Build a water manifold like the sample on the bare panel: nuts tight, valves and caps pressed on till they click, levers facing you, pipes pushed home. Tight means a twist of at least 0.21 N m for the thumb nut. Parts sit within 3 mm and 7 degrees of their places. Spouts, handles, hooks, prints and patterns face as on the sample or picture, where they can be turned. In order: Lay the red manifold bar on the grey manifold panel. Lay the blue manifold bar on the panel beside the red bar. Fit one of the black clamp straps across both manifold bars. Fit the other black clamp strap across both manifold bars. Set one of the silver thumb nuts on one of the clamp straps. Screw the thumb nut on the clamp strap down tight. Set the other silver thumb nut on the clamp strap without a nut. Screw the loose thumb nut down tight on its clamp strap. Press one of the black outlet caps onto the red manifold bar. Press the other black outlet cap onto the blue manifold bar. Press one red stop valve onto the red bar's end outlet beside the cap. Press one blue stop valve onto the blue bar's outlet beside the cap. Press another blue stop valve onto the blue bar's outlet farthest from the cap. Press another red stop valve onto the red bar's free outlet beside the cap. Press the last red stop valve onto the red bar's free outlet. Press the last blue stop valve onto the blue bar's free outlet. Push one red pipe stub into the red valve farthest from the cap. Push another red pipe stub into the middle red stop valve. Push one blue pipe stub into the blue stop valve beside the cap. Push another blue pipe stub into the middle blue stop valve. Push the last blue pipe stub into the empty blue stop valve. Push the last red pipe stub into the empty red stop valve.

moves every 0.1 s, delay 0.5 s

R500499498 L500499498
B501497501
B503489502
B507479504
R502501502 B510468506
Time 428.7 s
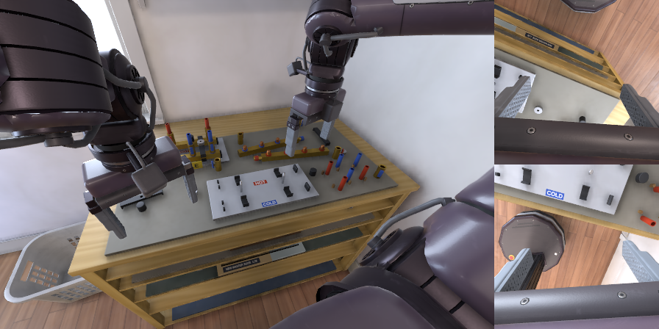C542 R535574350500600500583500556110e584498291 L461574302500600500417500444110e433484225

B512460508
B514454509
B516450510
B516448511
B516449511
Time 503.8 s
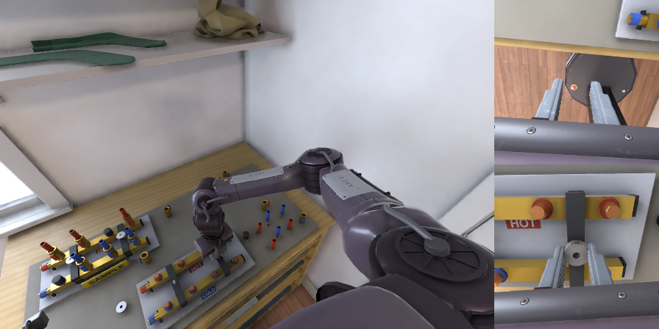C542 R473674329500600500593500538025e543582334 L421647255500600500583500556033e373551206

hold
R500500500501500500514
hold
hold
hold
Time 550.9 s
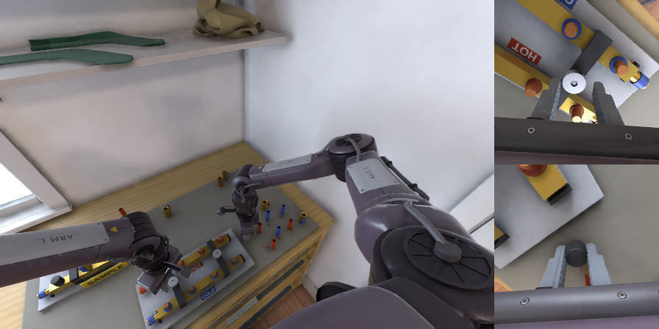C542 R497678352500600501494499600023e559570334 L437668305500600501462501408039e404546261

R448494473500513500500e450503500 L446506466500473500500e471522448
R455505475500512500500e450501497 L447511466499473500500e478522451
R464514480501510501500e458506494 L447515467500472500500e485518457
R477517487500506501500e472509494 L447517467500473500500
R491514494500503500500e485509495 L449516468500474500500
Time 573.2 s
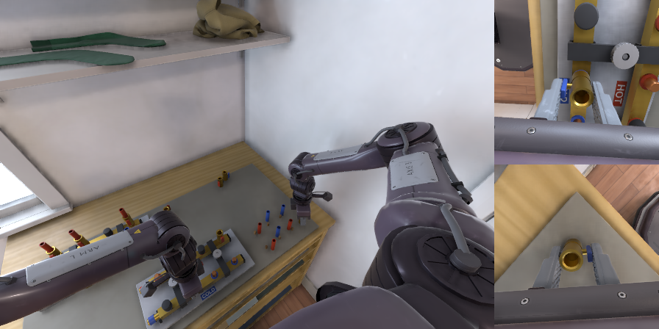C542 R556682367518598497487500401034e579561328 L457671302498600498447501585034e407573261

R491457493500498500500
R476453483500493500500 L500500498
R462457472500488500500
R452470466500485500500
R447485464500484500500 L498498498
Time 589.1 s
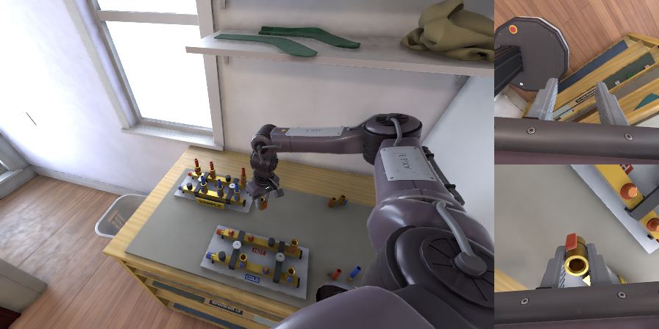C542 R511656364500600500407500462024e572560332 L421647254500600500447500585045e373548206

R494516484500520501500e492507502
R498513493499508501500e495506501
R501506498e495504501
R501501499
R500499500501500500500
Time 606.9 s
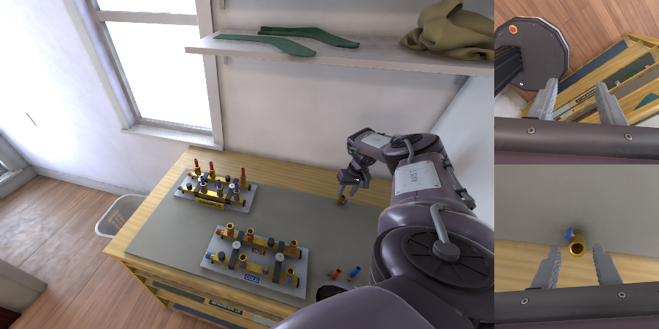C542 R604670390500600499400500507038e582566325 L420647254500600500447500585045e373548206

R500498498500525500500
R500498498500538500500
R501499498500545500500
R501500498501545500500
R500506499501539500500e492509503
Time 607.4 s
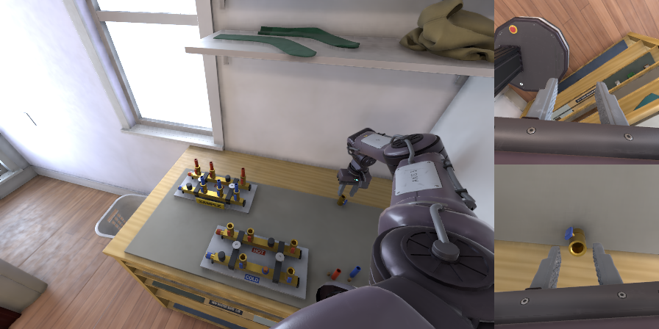C542 R604670390500600500402500521049e582566325 L420647254500600500447500585045e373548206

R501513498500531500500e482517506
R499520498500518500500e475525507
R499523498500507500500e475527504
R499518499e483519501
R499509498501500500460e492511500
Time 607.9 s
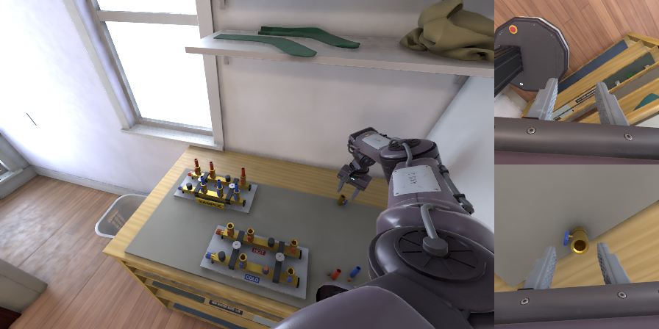C542 R605673391500600500445500584049e580570326 L420647254500600500447500585045e373549206

R500503497501500500460e497505500
R500500497500500500460e498502500
Re498500501
R499498498500500500460
R499498498500499500490
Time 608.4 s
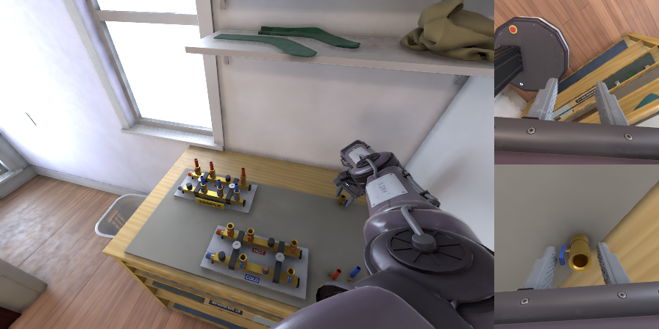C542 R605682391500600500455500589049e572580327 L421647254500600500447500585045e373548206

R499498497500500500490
R496494494501501500490
R492488489500502500500
R487480485500503500500
R481476483500504500500
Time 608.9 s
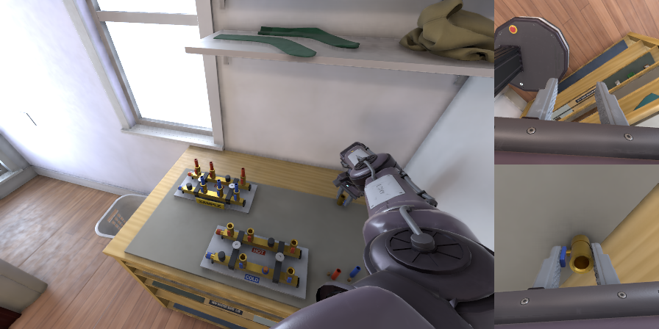C542 R605682391500600500455500589035e571580327 L420647254500600500447500585045e373548206

R479474482500504500500
R478477482500504501500
R474474479500506501500
R466466472500508500500
R460462465499509500500
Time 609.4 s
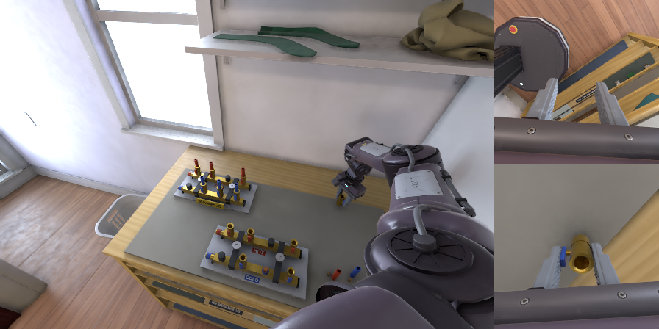C542 R600675386501600500459500591035e587568321 L420647254500600500447500585045e373548206

R455468460499510501500
R451477458500511501500
R450488458499511500500
R450497459499511501500
R450501458499512501500
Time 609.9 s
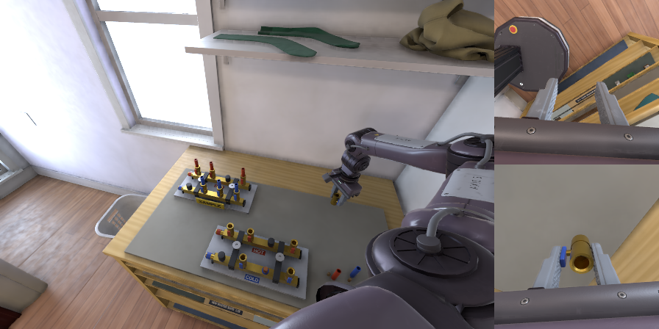C542 R584659373501600501472500596035e601555308 L420647254500600500447500585045e373548206

R451500457500512500500
R451499457500511500500
R450499457500511501500
R451499458499512501500
R452500459499512500500
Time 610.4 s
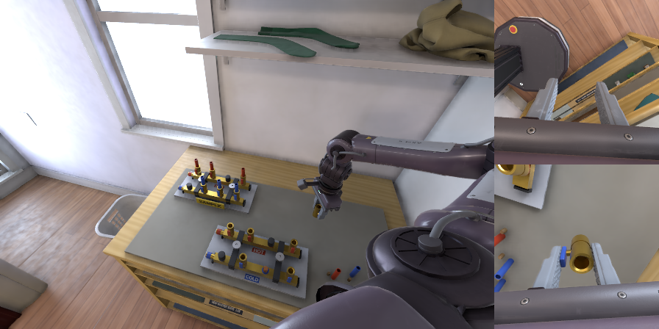C542 R554653349500600501496499600035e604552304 L421647255500600500447500585045e373548206

R452501459500512500500
R454504461500511500500
R466515471500508500500
R479525481500506500500e474519515
R491524490
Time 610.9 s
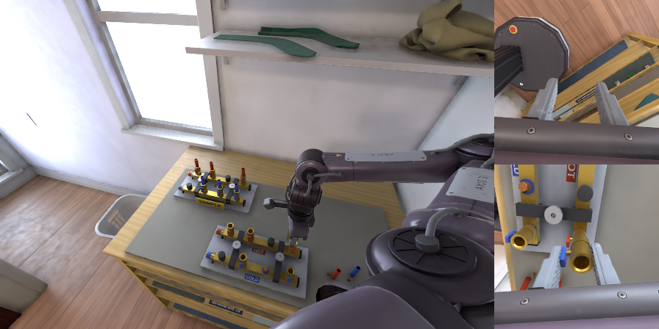C542 R529653329500600500515500599035e597559315 L421647255500600500447500585045e373548207

R498516497500501501500
R502507499
R502501500
hold
hold
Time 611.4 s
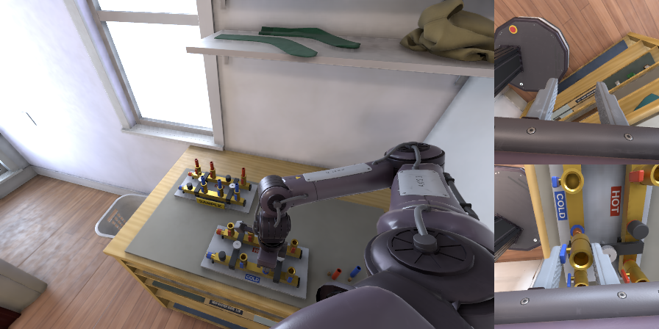C542 R513662316501600501528499596034e582571325 L421647255500600500447500585045e374548206

hold
R500499499
R499499499
hold
hold
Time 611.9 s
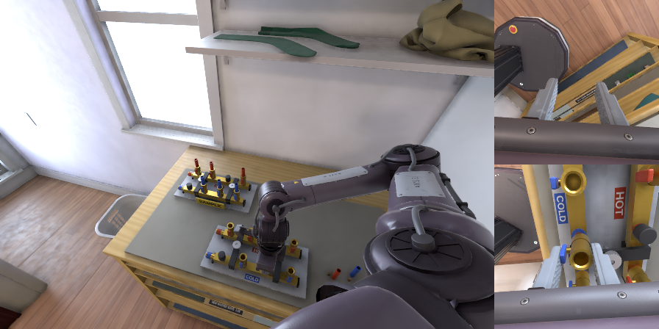C542 R513664316500600500529500596034e582572325 L421647255500600500447500585045e373548206

hold
R501497498500501501500
R502496497501501503500
R503496497501501504500
R504496498501502503500
R502497498
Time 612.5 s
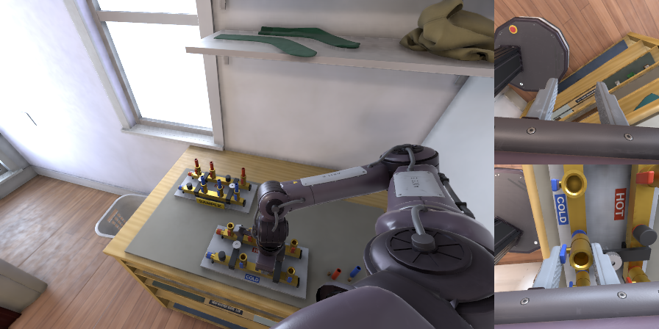C542 R513664316500600500529500596034e582572325 L421647255500600500447500585045e373548206

hold
R500499499500500501500
hold
hold
hold
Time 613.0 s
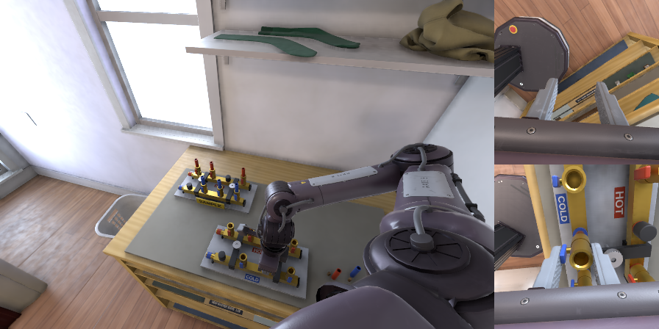C542 R514663315495600502531500595034e586569322 L421647255500600500447500585045e373548207

hold
R500500500
R500501500
R500505499
R501510499
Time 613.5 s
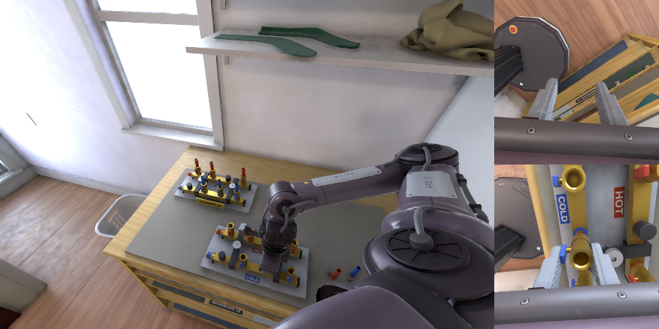C542 R514663315494600502531500595034e587569322 L421647255500600500447500585045e373548206

R501513499
R500515499
R500515499
R500514499
R501513499
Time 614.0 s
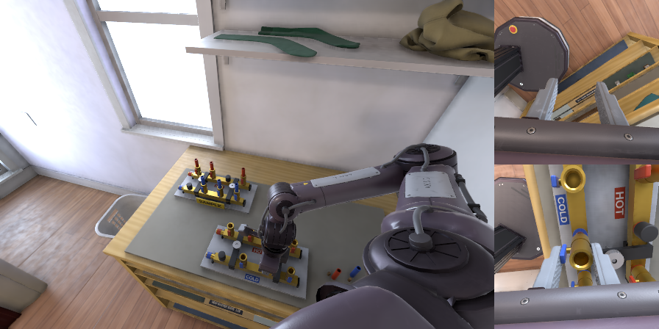C542 R514665315495600502531500595034e587570322 L421647255500600500447500585045e373548206

R501515499
R502515499499500499500
R501513499
R501509499
R502503499
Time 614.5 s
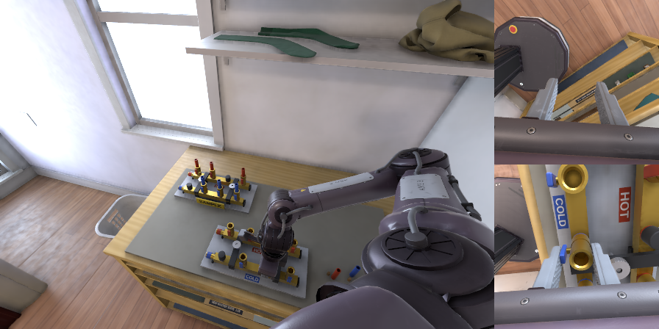C542 R513671316494600503531499595035e586572323 L421647255500600501447500585045e373549208

R502498499
R502494498
R501493498
hold
hold
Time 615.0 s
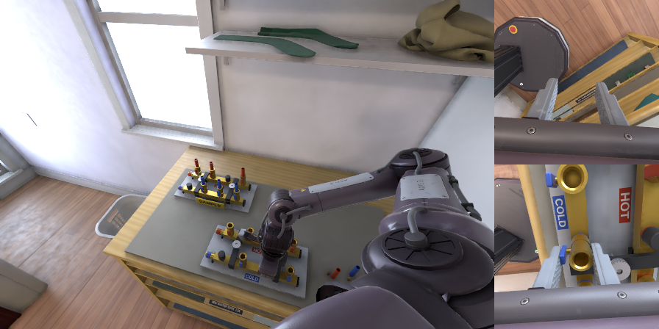C542 R513671316494600502531500595034e586572322 L420647255500600500447500585045e373548207

hold
R501494498
R501496498
R501498498
R501499499501500499511
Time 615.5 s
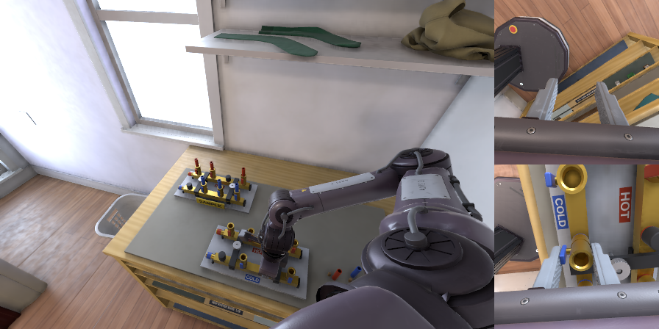C542 R514670315494600501531500595034e586572321 L421647254500600500447500585045e373548206

hold
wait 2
R501500498
hold
R500499499500500500500
R500494500
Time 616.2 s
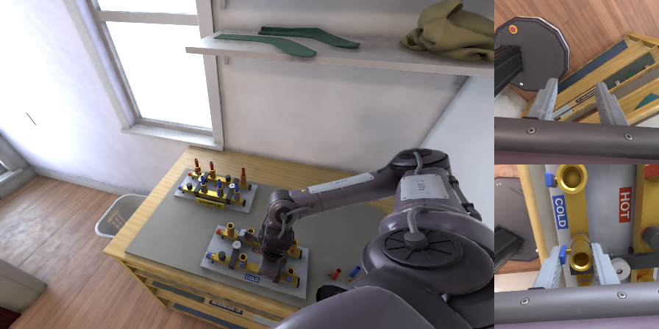C542 R514671315494600501531500595035e586572322 L421647254500600500447500585045e373548206

R502487500
R508477499500501500500
R517470498500502500485
R534475499500503499500
R549486499499503498500
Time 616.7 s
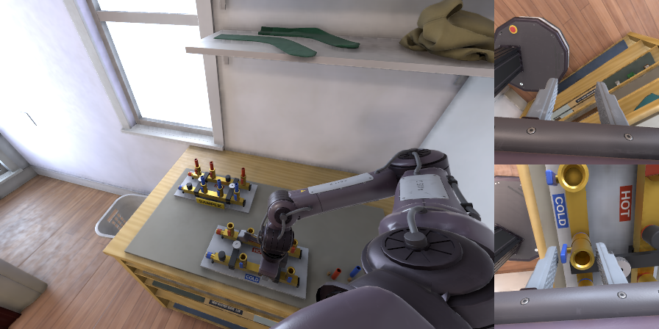C542 R514670315495600502531500595045e586572322 L421647255500600500447500585045e373548206

R557495498499504498500
R559501498499505499500
R558507499499505499500
R558514500500504498500e515471467
R556518499500504498500e509478475
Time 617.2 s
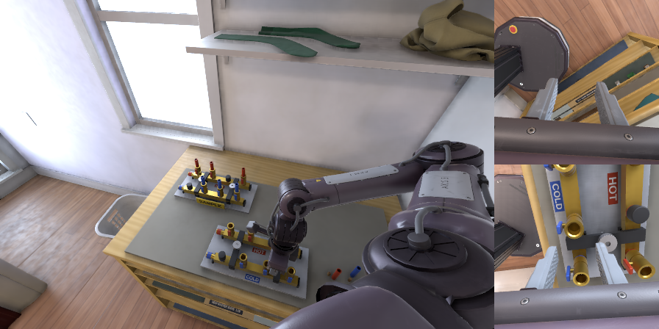C542 R528658315496600502535500594030e599559312 L421647255500600500447500585045e373548206

R552519499500504499500e505484482
R538514499500503499500
R522507499500502499500
R509502499
R502500499
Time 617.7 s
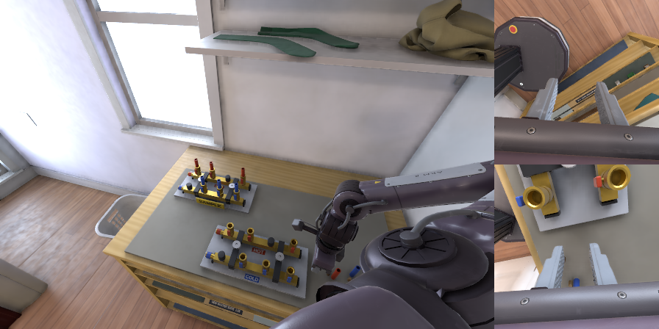C542 R557663315499600501542500591030e609541293 L420647255500600500447500585045e373548207

hold
hold
R500504498
R500510498
R500518498
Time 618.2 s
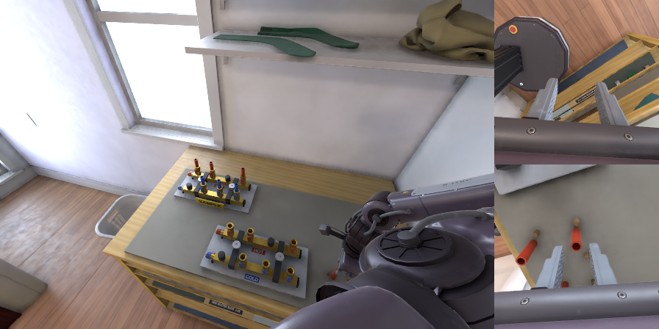C542 R571668315500600500546500589030e610538290 L420647255500600500447500585045e373548207

R501524498
R500521499
R500513499500500500469
hold
R500500498
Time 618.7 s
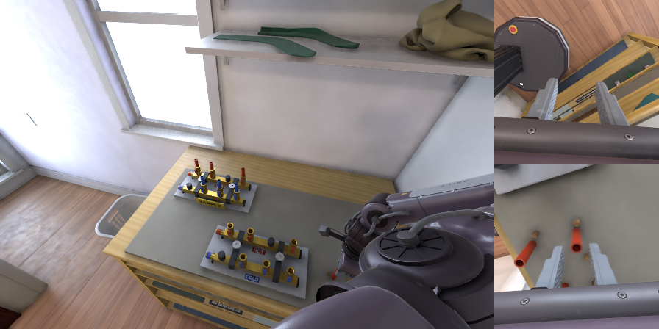C542 R571671314500600500546500589030e609541294 L420647255500600500447500585045e373548207

hold
hold
hold
hold
R499494499
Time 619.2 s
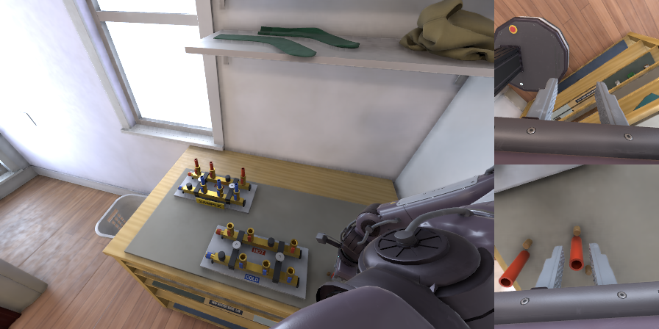C542 R572679314500600500545500589017e608545298 L420647255500600500447500585045e373548206

R499485499
R500471498
R498459499500501500500
R488454503500503500500
R477453508501505499500e504493484
R462455514501508498500
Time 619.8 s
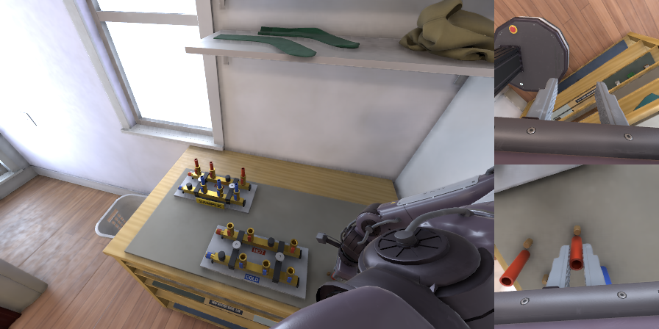C542 R571676314500600500546500589014e608543296 L420647255500600500447500585045e373548206

R449461519501511497500
R444476521501512496500
R445489521502512497500
R461496515502509498500
R479498507501505499500
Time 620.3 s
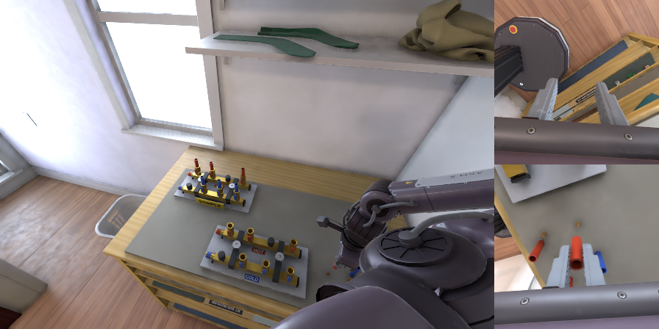C542 R561653319501600501552498585014e610537288 L420647255500600500447500585045e373549207

R488499502501503500500
R489499501501502500500
R488500503501502500500
R487500504501502500500
R487500504500503499500e487506514 Le501500501
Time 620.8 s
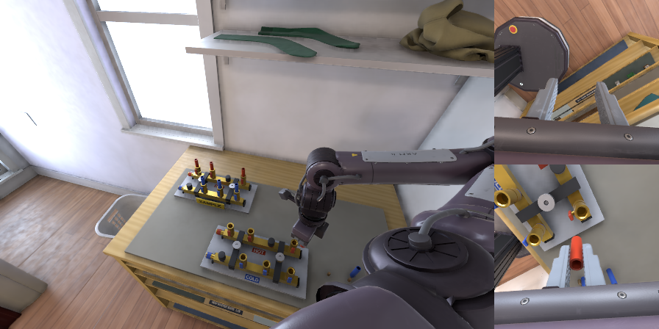C542 R540646327507600502566494575014e602554308 L421648254500600500447500585045e373548206

R488500504500503499500e486500515 Le501500501
R489499503501502499500e486498515
R482499505501504499500e479499520
R464499513502508499500e458497533
R448499519503511498500e440491541
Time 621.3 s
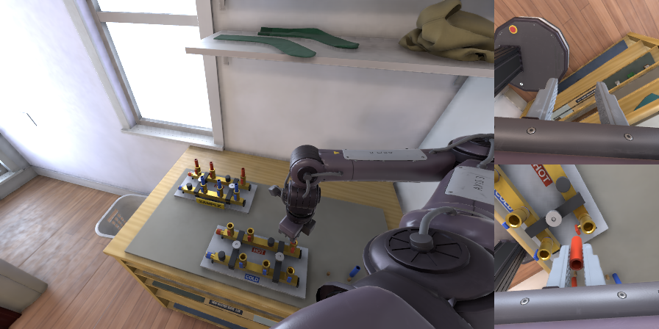C542 R533646329507600503569493572014e596559315 L421648255500600500447500585045e373549207

R442499521503512497500e430484537 Le500499501
R442499520503512497500e428477528 Le500498501
R443499520503512498500e426472518
R447502519504512499500e430479509
R455509516504510499500e441496503
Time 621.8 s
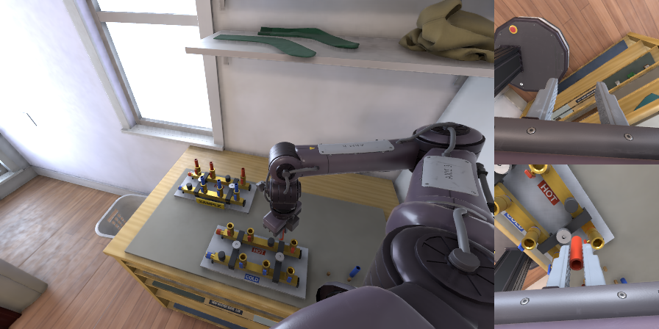C542 R516646336511599505578489562014e577556330 L420647255500600500447500585045e373549207

R467516511502507499500e455508500
R484516505501503500500e475510499
R496511501
R502505499
hold
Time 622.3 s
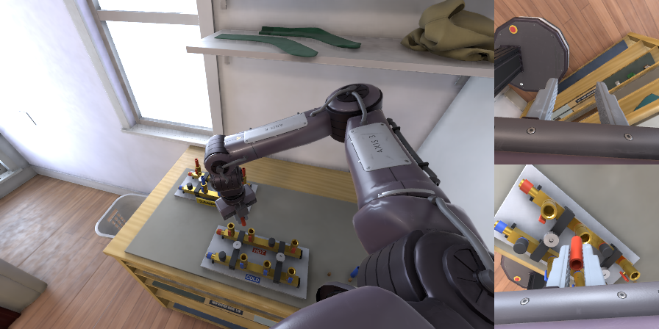C542 R490647347517598507588482543014e541546339 L421648254500600500447500585045e374548206

hold
hold
R500502499
R500504500
R501506500
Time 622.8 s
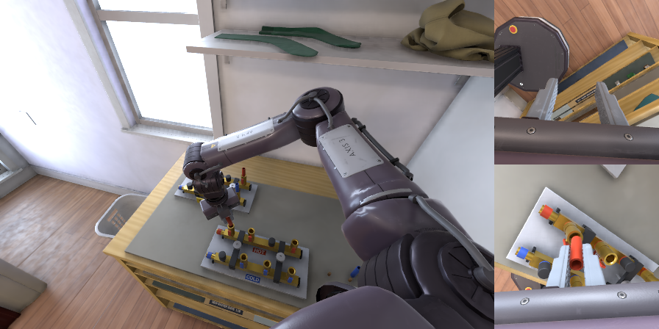C542 R483653350518598508590481539014e535549339 L421647254500600500447500585045e374548206

R501506499
R499505498499500501500
R498504498499500502500
R498505498498500505500
R499505498496500508500
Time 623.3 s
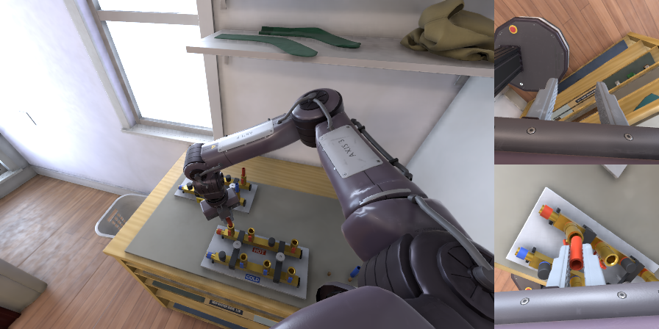C542 R483655350518598508590481539014e534550339 L421647254500600500447500585045e374548206

R500506499495500510500
R501507499495500510500
R501508500496499508500
R502511500498499506500
R501514500
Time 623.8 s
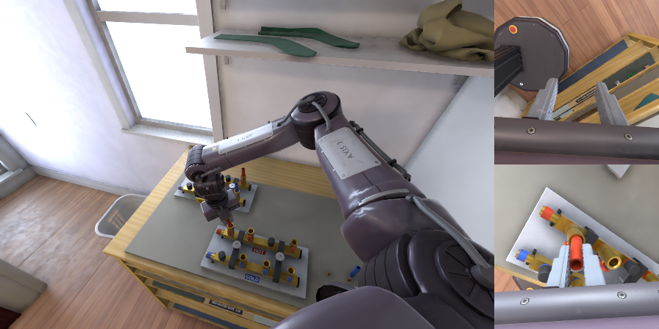C542 R482656350514599506591485539014e537551340 L421647255500600500447500585045e373548207

R501517499
R500519499
R500519499
R500516499
R500516499
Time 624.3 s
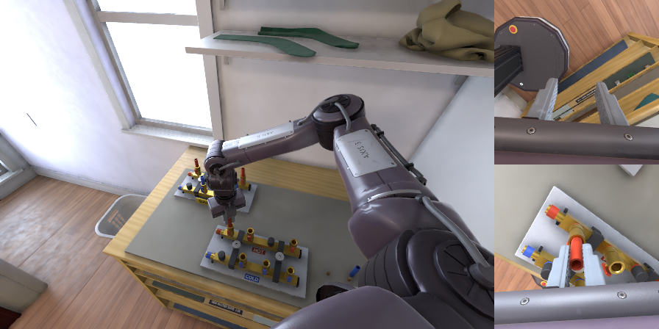C542 R483658351501600500592499540014e546553340 L420647255500600501447500585045e373548207

hold
R501514499
R501510499
R501505499e498498501
R500501498
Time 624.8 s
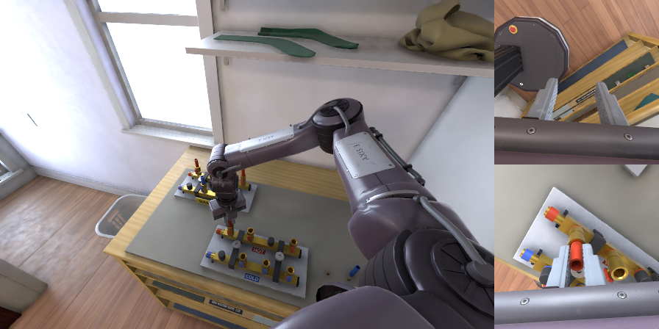C542 R483660352501600501592499539014e545554341 L420647255500600501447500585045e373548208

R500497498499500500500
R500496498
hold
hold
hold
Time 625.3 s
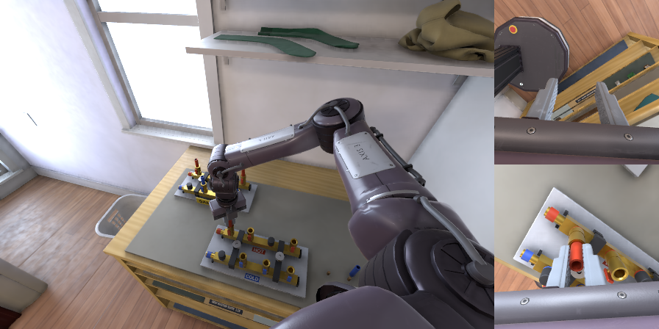C542 R484660351501600501592499540014e546553340 L421647255500600500447500585045e373548207

R500498498
R500499499500500500512
R500500499
hold
hold
hold
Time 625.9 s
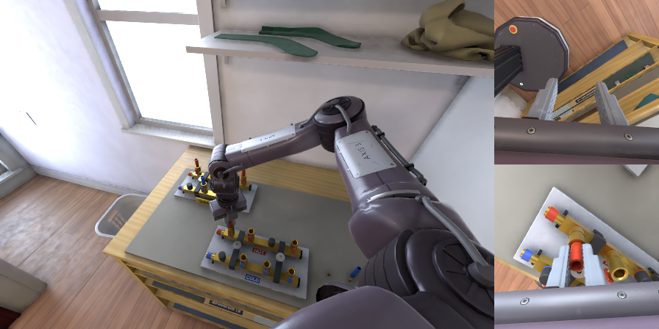C542 R484660350501600500592499539014e546553339 L421647254500600500447500585045e373548206

hold
R502498499
R502492499
R501483499500499501500
R500468498500497501500
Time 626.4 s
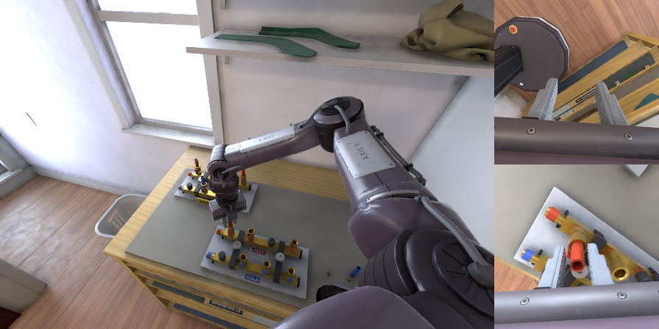C542 R483661351501600500592499540026e546553339 L421647254500600500447500585045e374548206

R501458499500495500500
R501464499500495499500
R501477498e499488499
R500489499e498494500
Re496497500
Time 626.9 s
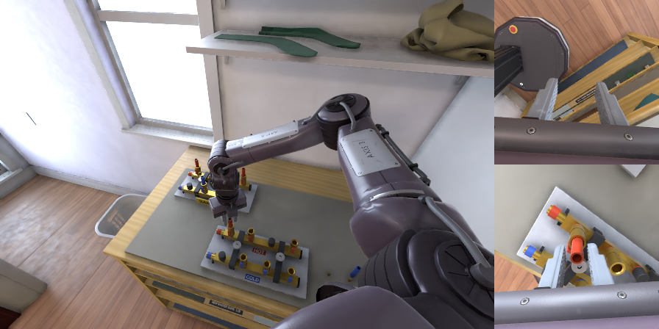C542 R484653350500600500591500541026e549550339 L421647254500600500447500585045e374548206

hold
hold
hold
hold
R502500499
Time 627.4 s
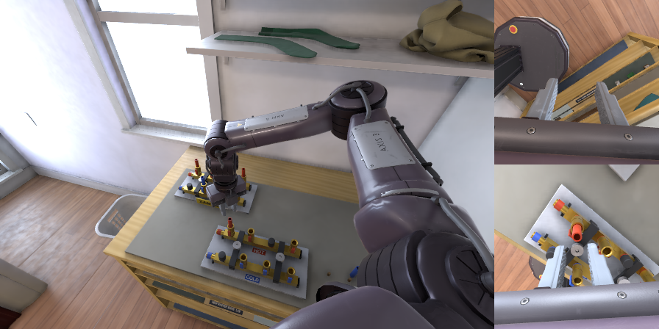C542 R484642351501600500589499545026e551544338 L421648254500600500447500585045e374548206

R502500499
hold
hold
B500501498
B502503490
B503507480
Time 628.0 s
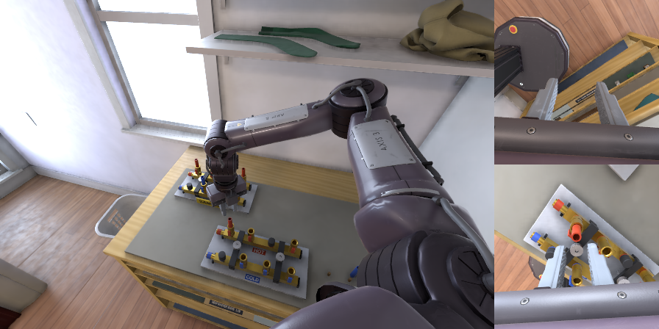C542 R484642350501600500589499545026e551544338 L421647254500600500447500585045e374548206

B505511469
B507514460
B509517451
B510519443
B511521437
B512523431
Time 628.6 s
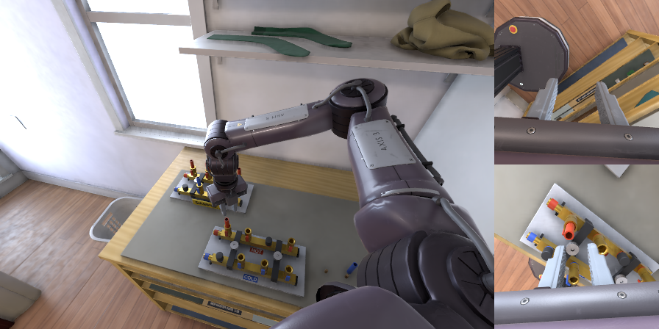C542 R484642350501600500589499545026e550544338 L421647254500600500447500585045e373548206

B512524427
B513525424
B514526422
B514526422
B513525424
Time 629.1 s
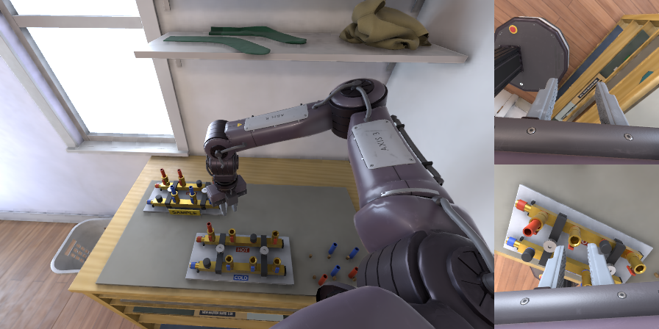C542 R484642350501600500589499545026e551544338 L421647254500600500447500585045e373548206

B513524427
B512523432
B511521437
B510519444
B508516452
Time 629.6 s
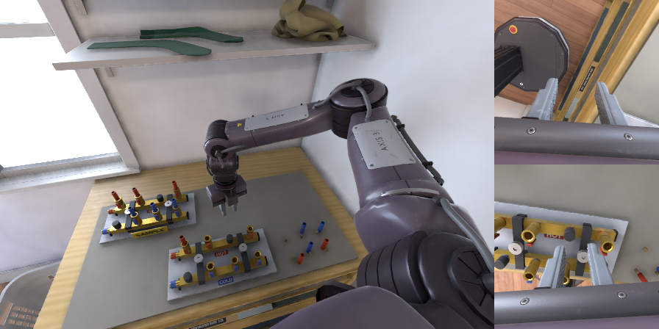C542 R484642350501600500589499545026e549544340 L421647254501600500447500585045e376548203

B506513461
B505510470
B503507480
B501503490
hold
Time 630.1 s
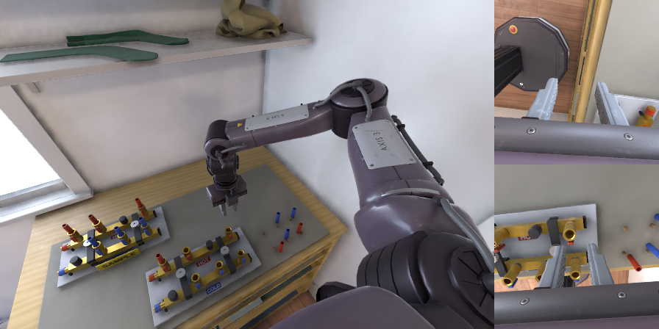C542 R484642350501600500589499545026e551544338 L421647254500600500447500585045e374548206

hold
hold
hold
hold
R510503497500497500504
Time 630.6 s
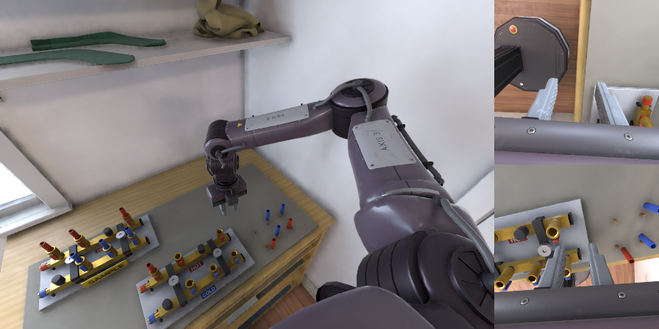C542 R484642350501600500589499545026e551544338 L421647254500600500447500585045e374548206

R523510494500492500500
R542524491500486500500
R558538488500480501500
R566545486500478501500e551524485
R563544486500478500500e550526480
